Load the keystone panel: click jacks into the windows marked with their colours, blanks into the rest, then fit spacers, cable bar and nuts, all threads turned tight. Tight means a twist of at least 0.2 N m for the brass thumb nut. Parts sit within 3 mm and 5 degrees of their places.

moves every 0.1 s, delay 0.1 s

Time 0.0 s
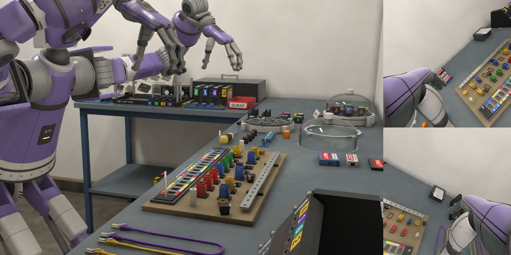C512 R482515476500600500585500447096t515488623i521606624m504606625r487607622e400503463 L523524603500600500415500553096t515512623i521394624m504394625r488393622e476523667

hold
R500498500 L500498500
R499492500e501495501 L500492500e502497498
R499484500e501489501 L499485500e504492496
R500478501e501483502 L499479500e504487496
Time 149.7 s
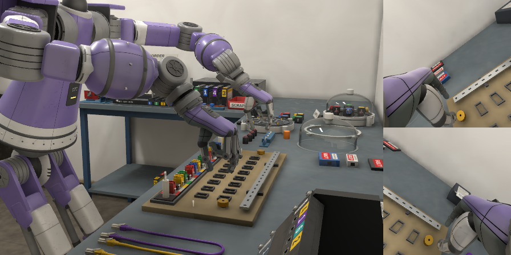C512 R518568470505600498594495466018t515523624i515570626m506543574r490540566e422506448 L555568575505600499406505534018t515476624i515430625m507457574r490460566e497500652

R528528490500500499500e522513513 L529528490e510514475
R515528494 L516528495e506515483
R505523498 L505523499e502512492
R500514500 L499514501e500507498
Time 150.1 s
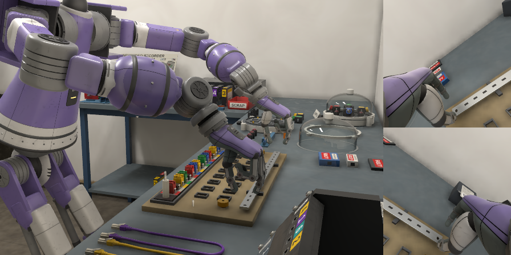C512 R528579466505600498594495466018t515523624i515570626m506543574r490540566e433511453 L566579572505600499406505534018t515476624i515430625m507457574r490460566e502505640

hold
hold
hold
R499507499 L500507500499500500500
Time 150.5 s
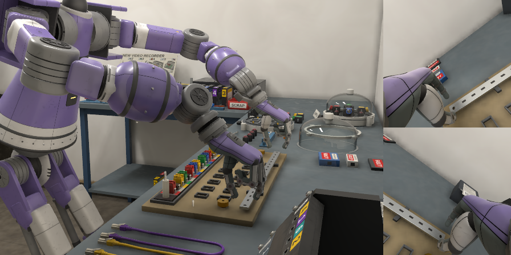C512 R528581466506600498594494466018t515523624i515570626m506543574r490540566e433513454 L566581572506600499406506534018t515476624i515430625m507457574r490460566e502506639

R499513499 L500513500
R499514500 L500514500
R500510500 L501510500
R500506500
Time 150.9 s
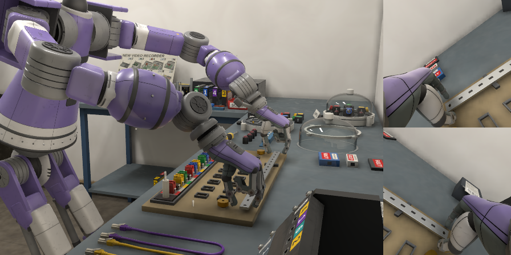C512 R528586466506600498594494466018t515523624i515570626m506543574r490540566e433515454 L566586572505600498406506534018t515476624i515430625m507457574r490460566e502509639

R500502500 L500501501
hold
Rt500503500i500496500 Lt501498500i500503500
Rt500506500i500494500 Lt501496500i500505500
Ri500494500 Lt500496500i500505500
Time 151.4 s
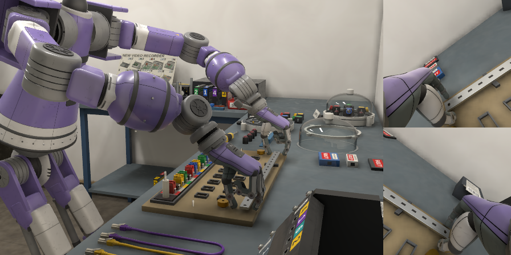C512 R528587466506600498594494466017t515524624i515569626m506543574r490540566e434516455 L566587572506600498406506534017t515476624i515431625m507457574r490460566e502510639

Rt500505500i500494500 Lt500496500i500505500
Rt499504500i500494500 Lt500497500i500505500
Rt500504500i501493500 Lt500497500i500506500
Rt500504499i501494498 Lt500497500i501506500
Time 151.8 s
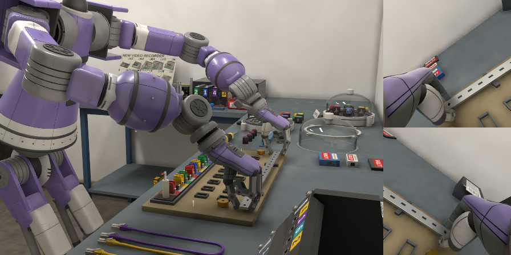C512 R528587466506600498594494466008t515530625i515562626m506543574r490540566e434516455 L566587572506600498406506534010t515471624i515437626m507456574r490460566e502510639

Rt501512496i502487495m500500497r500500498 Li501504499
Rt502520493i503481492r500500497 Lt501489497i502511496m500500497r500500498
Rt502522492i503480492m500500497 Lt502481494i503518493r500500497
R500497500t503522492i504479492m500500497r500500497 L500498500t502479493i503520492m500500497
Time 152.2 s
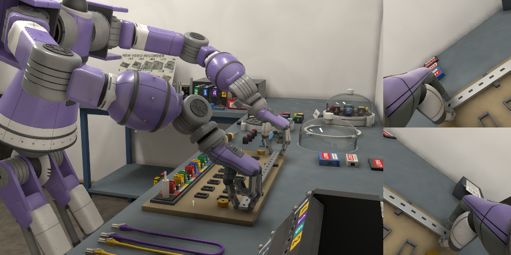C512 R528587466506600498594494466006t515530624i516560625m506544572r490540564e434516455 L566587572506600498406506534008t515471624i516440626m507456574r490460566e502510639

R499484500m500500497r500500497 L499485500t502478493i504521492m500500497r500500497
R496469501t502521493m500500497 L496469501m500500497r500500497
R485461506i501478491m500500497r500500497e485479488 L485460504m500500497e494478519
R473461511 L472461508i499522491m500500497r500500497e490478527
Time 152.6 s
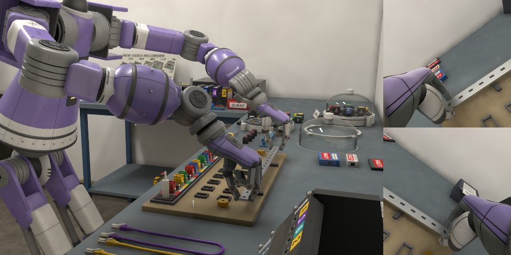C512 R527580466506600498594494466005t516532624i519561626m506544569r490540561e432513453 L566580572506600498406506534006t516469624i521440626m507456570r490460562e501507641

R464473514t502521493m500500497r500501497 L463473511e486486530
R457487516 L456487514m500500497r500499497e483494531
R454496517m500500497 L454496515e481498530
R453500517m500501498r500501499 L453500516t503479493m500500497r500499498e481500527
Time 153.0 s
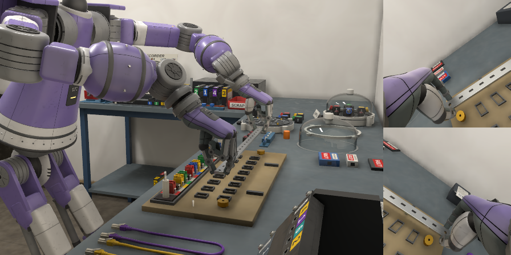C512 R513568471506600498594493466006t515531624i515560626m506544565r490541557e420507447 L551568577506600498406507534006t516469624i520440626m507456566r490459558e495500653

R454500516 L454501516e480500526
R456501516 L456501515e481501522
R462502514m500501499r499501499 L462502512m500499499r499499499e483501519
R470505511 L469505510e487502513
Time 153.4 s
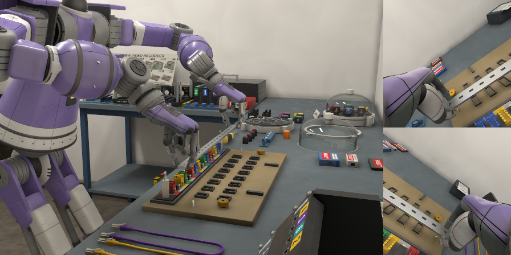C512 R493568478507600498594493466006t515531624i515560626m506545563r490542557e406506444 L531568584506600498406507534006t517469624i520440626m507456564r490458557e487501665

R483505506 L483505505
R494506503 L494506501
R500504501 L500504500
Lt504478492r500499500
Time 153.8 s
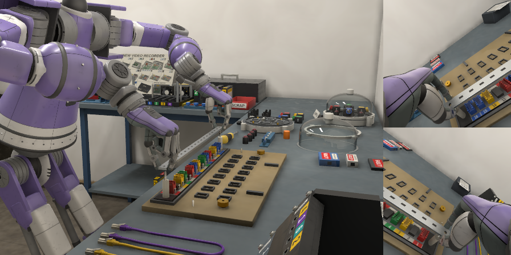C512 R485570481506600498594494466007t515531624i515560626m506546563r489543556e401506444 L523570587506600498406506534006t517469624i520440626m507455563r489457556e483501668

hold
hold
hold
R501500501 L501500500
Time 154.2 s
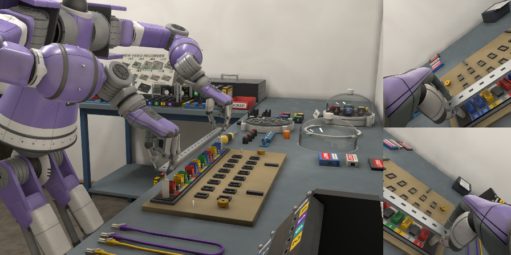C512 R485571481506600498594494466007t515531624i515560626m506546563r489543556e401506444 L523570587506600498406506534006t518469624i520440626m507455563r489457556e483502668

R501501501 L501501500
R501502501 L500502500
R500503500 L499503500
R500504500 L499503499
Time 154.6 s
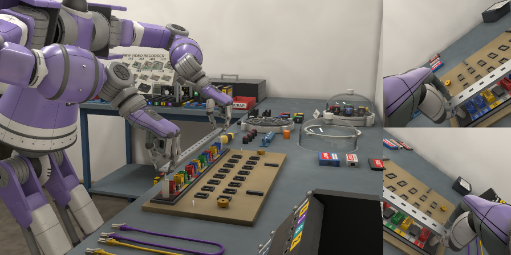C512 R485571482506600498594494466007t515531624i515560626m506546563r489543556e402506444 L523571587506600498406506534006t518469624i520440626m507455563r489456556e483502668

R500504500 L500504499
R500504501 L500504500
Rt504521493 Lt505479492
hold
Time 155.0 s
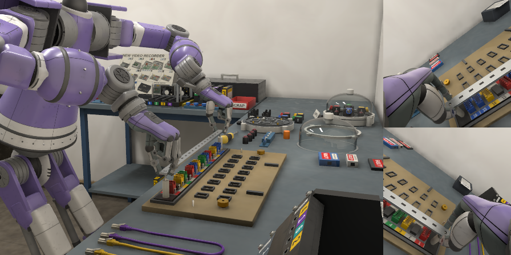C512 R485573481506600498594494466007t515531624i515560626m506546563r489543556e402507444 L523573587506600498406506534006t518469624i520440626m507455563r489456556e484502668

hold
R500506500 L500506499
R500511501 L500511499
R500509501 L500510500
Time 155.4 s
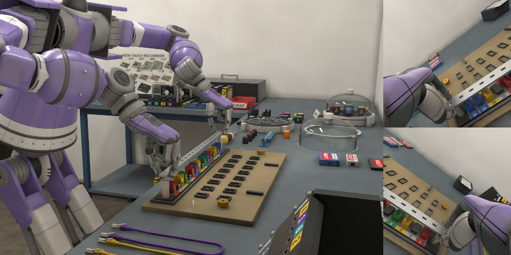C512 R485575481506600498594494466007t515531624i516560626m506546563r489543556e402508444 L523575587506600498406506534006t519469624i520440626m507455563r489456556e484503668

R501505501t503516495i503484494 L500505500t503484495i499518493
Rt501506499i501494499 Lt501495499i499506498
Rt500499500i500501500 L499501499t500501500i501500500
Rt500499500 Lt501501500i502498500
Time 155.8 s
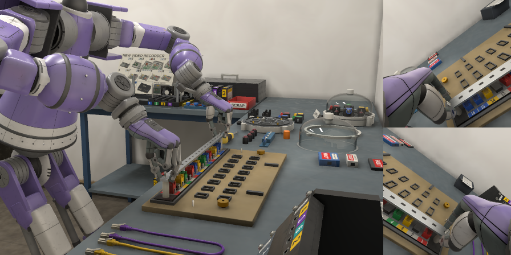C512 R485577482506600498594494466008t515530624i516561626m506546563r489543556e403509444 L523576587506600498406506534008t518470624i518440626m507455563r489456556e484504667

Rt500498500i499502500 Lt501501500i501498500
Rt500498500 Lt501502500i501498500
Rt500495500i499507500m500500502r500499502 Lt500505500i500493500m500500502r500501502
Rt500492500i500509499m500498506r500499505 Lt498508500i498491500m500501506r500501505
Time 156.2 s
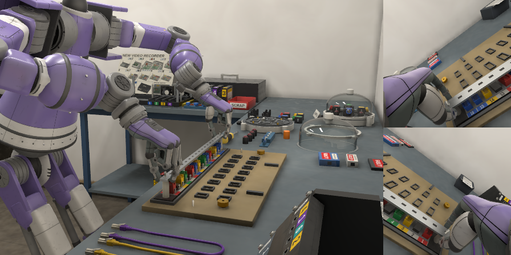C512 R485577482506600498594494466011t515528624i515563626m506546563r489543556e403509444 L523577587506600498406506534011t519472624i520437626m507455563r489456556e484504667

Rt500495500m500499504 Lt497505500i496493499
Rm500499507r501499506 Lm499500506r500501505
Ri500501500m500500506r501499505 Li497499499m499500506r501501505
Rr500499504 Lr501501504
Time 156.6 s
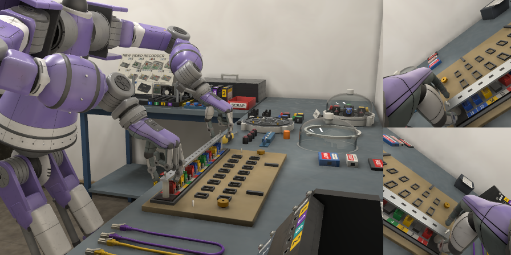C512 R485577482506600498594494466021t515522624i515572625m506544570r490541562e403509444 L523577587506600498406506534021t516478624i516429625m506456570r489458562e484504667

Rr500499503 Li499500500m500500502r500501503
Rm500500502 Lm500500501
Lr500501501
Lm500500501
hold
R500499500 L500499500
R500494500 L500494500
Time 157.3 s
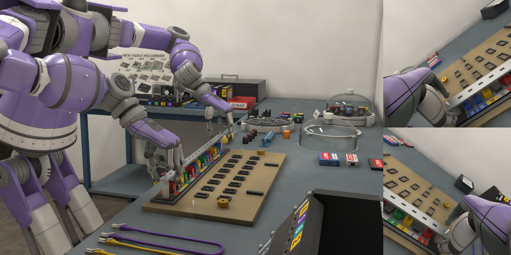C512 R485577482506600498594494466021t515522624i515572625m506544574r490540566e403509444 L523577587506600498406506534021t516478624i515428625m506457574r490460566e484504667

R500488500 L500489500
R501484499 L501485500
R503483499 L504484500
R508486497 L509486497
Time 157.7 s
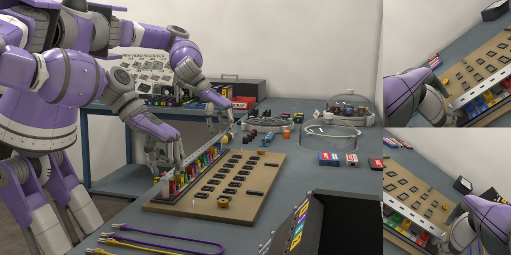C512 R485572482506600498594494466021t515522624i515572625m506544574r490540566e402507444 L523573587505600498406506534021t516478624i515428625m506457574r490460566e484503668

R511490496 L511491496
R508496497 L508495497
R503499499
hold
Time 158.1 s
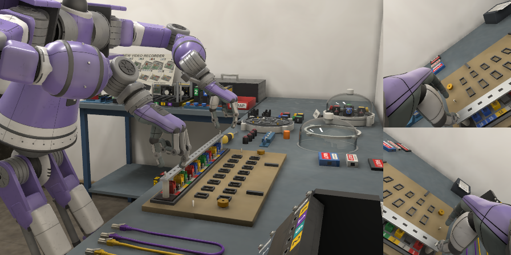C512 R489568480506600498594494466021t515522624i515572625m506544574r490540566e403506444 L527568586505600498406506534021t516478624i515428625m506457574r490460566e485501667

hold
hold
Lt499503500i500495501m500500504
Lt499513502i502484502m499497521
Lt499525501i505475501m498477542
